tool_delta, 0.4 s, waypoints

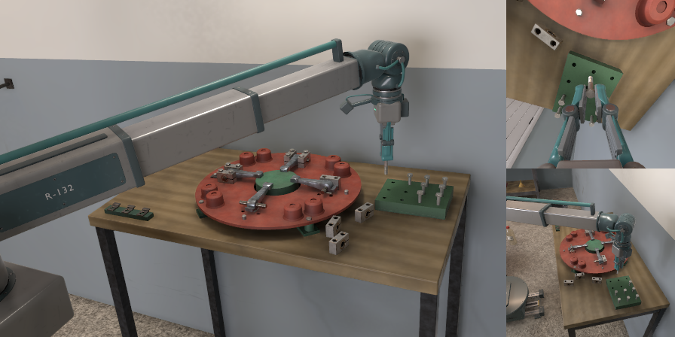R 268 518 1187, 0 100 0, 6 0 100, 12. Camera 1468, -4 41 91, 100 9 0

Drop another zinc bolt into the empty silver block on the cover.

R646529501501500546488
